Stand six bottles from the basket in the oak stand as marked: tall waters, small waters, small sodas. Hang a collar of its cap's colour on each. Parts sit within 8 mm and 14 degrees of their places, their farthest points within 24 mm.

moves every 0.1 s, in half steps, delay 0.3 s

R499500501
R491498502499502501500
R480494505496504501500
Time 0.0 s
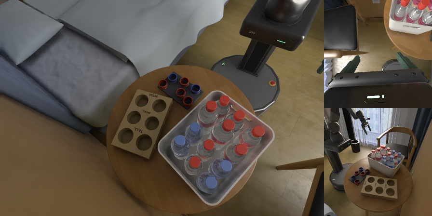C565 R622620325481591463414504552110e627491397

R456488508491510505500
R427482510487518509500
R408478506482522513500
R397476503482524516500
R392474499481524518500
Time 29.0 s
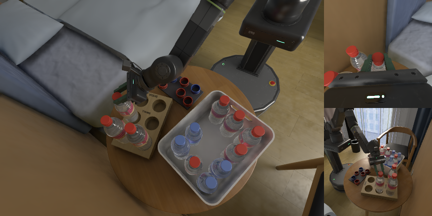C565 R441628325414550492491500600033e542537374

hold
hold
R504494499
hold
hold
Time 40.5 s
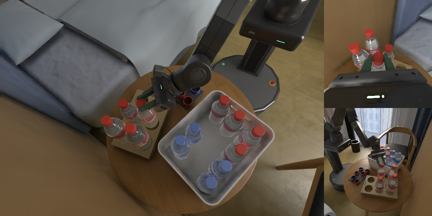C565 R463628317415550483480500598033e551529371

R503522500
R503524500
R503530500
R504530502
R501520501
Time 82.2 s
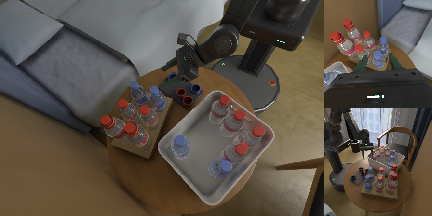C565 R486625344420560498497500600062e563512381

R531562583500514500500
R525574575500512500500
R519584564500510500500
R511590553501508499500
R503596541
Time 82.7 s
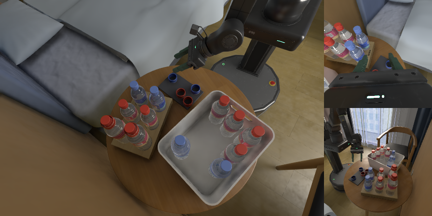C565 R496639369421561510513500599062e557515384

R496598531500502500500
R494588520
R493572510
R494550505
R497530506
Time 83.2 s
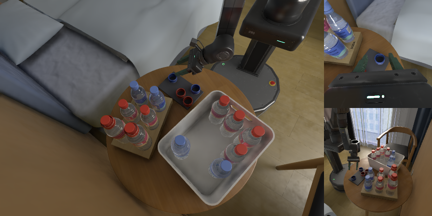C565 R497665380422561514518500598062e537537382

R501512501
R501502499
hold
hold
hold
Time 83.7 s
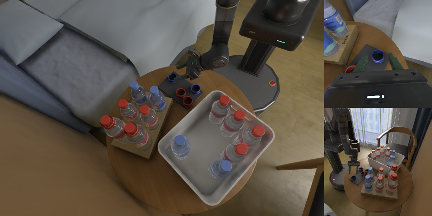C565 R496676381422561514518500598062e529550381

hold
hold
R503498500
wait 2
R496508501
R487518501
R479530503
R476536506
R481532506
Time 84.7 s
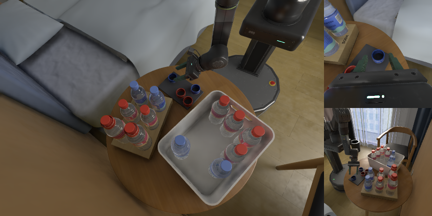C565 R494678381422561514518500598062e528552382

R487518504500500500484
R496508501
R500502500
hold
hold
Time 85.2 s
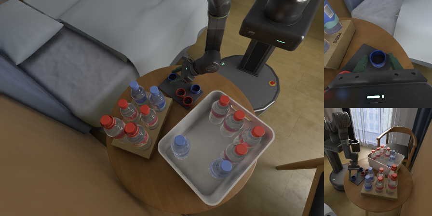C565 R490685382422561514518500598062e524559384

hold
R501498501501500501497
hold
R503498500499500501496
R503498500499500501509
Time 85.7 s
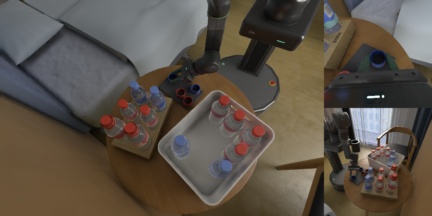C565 R489685382422561514518500598046e524559384

R503498500500500500490
R503496500500500500508
R501488501500500500500
R500478500
R501460499
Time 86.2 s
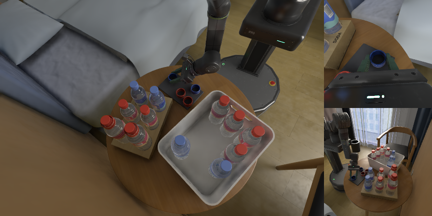C565 R490685382422561514518500598046e524559383

R500442497
R496422496
R493408493
R485402487500498500500
R480402481500496500500
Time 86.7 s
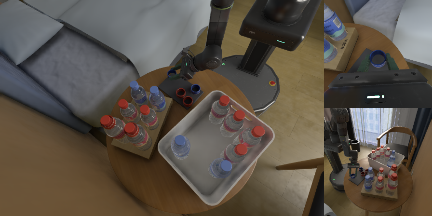C565 R489675382422561514518500598046e527551385

R473406473500494500500
R463412466499490501500
R452422457500488503500
R444432451500486500500
R439446442500482500500
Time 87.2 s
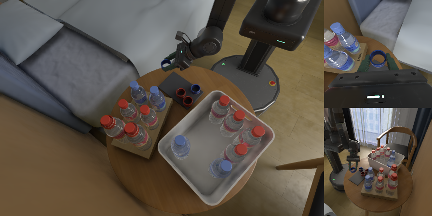C565 R482646375421561510513500599046e543523391

R432460438499480501500
R429474435499482501500
R429486435499484501500
R439494442499488501500
R449498454500492500500
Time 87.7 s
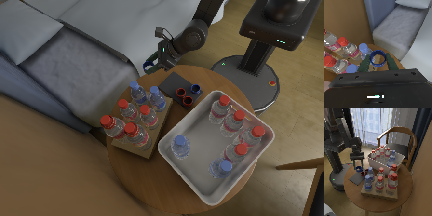C565 R463633359421561497497500600046e546520391

R467502468
R482506481500498503500
R493502493
hold
hold
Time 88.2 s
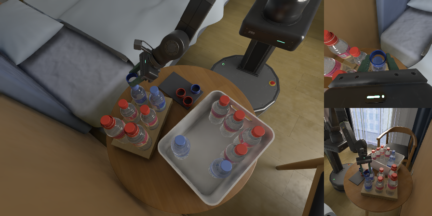C565 R451634348421560492490500600046e542527387

hold
R504506502501500499500
R504516502500500497500
R503520500
R501520501
R503522500
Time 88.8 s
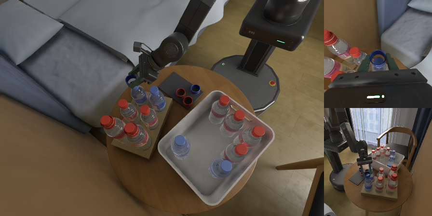C565 R451635348421561492490500599046e541528387

R503526500
R503530500
R501532501
R501526501
R503516500500500503516
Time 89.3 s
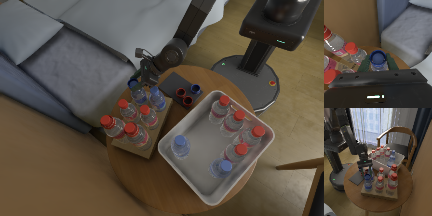C565 R450642348421561492490500600046e538532386

hold
R503500500500500500500
hold
hold
R503498500
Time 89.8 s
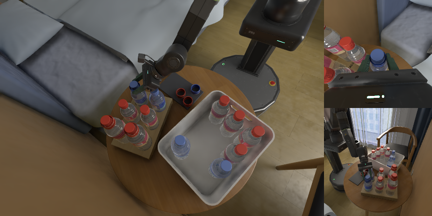C565 R450648348421560492490500600046e535536385

hold
hold
R510488502
R518476502
R531456504
R544446506
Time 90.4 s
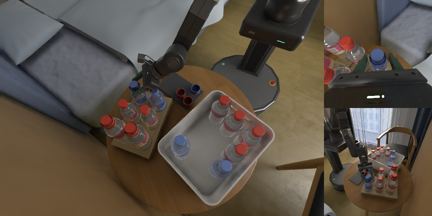C565 R451648348421561492490500600062e536536385

R563450510
R582466514
R596478518
R600486519501502501500
R601492521500502503500
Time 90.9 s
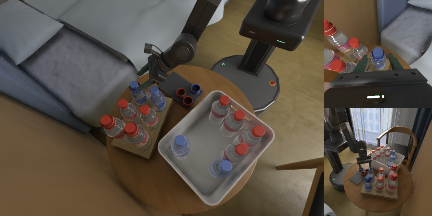C565 R460638349421560492490500599062e544525387

R603498520
R601502521
R601506521501502501500
R601514521
R598522521500502503500
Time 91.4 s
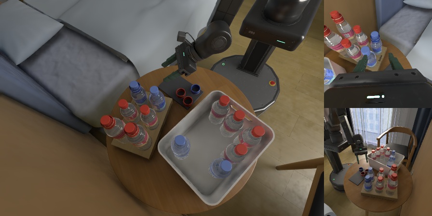C565 R488634354420559492491500600062e555515387

R593536521500502503500
R583552519
R567570517500502500500
R550584513
R529594508
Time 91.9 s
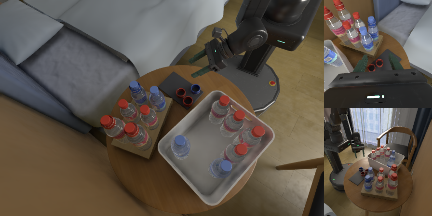C565 R517641360419558494492500600062e560519375

R512598508501500501500
R500588506
R494570503
R493546501
R496528501
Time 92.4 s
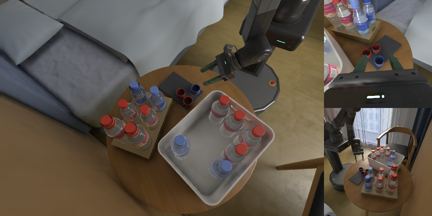C565 R526666363418557494493500600062e548547358

R499514501
hold
hold
hold
R494508500
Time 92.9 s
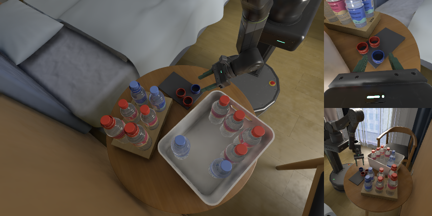C565 R525675363418557494493500600062e544556357

R487518498
R480530499
R475538499
R479532501
R487518498499500499483
R494508500
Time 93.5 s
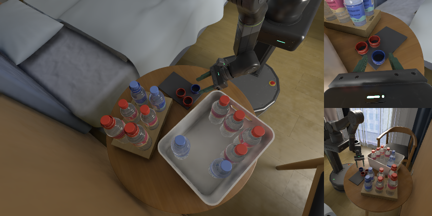C565 R521681363418557494493500600062e540562359

hold
hold
hold
hold
hold
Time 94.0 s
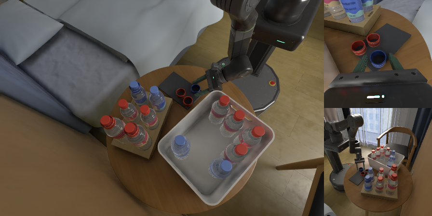C565 R518685362419558494493500600062e538564360

hold
R501490501
R501478501
R500460500
R499442499
R494422497
R490408495
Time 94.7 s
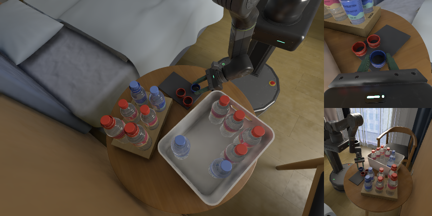C565 R518682362419558494493500600047e539559361

R485404492
R475404488
R465406483
R457412477500498500500
R444422472
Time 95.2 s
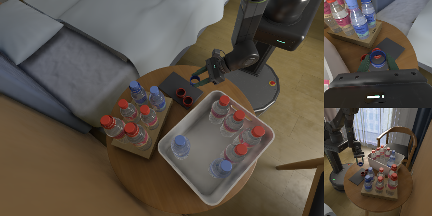C565 R515661361419558494493500600047e546538368

R435432468499498501500
R425446463499496501500
R419460460
R415474459500498500500
R417484457500496500500
